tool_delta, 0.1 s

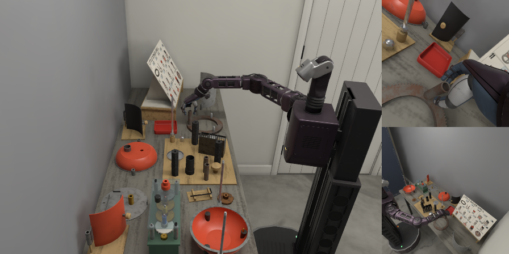R 17 895 1607, 1 100 -1, -100 1 -3, 36, tips 13 15 105, 20 64 105, 5 63 105, -8 33 55, -18 33 50. Base. Camera 983, 1 52 85, 100 -3 0

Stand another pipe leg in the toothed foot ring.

R501500489i500501500m500500500r500500500l500500500
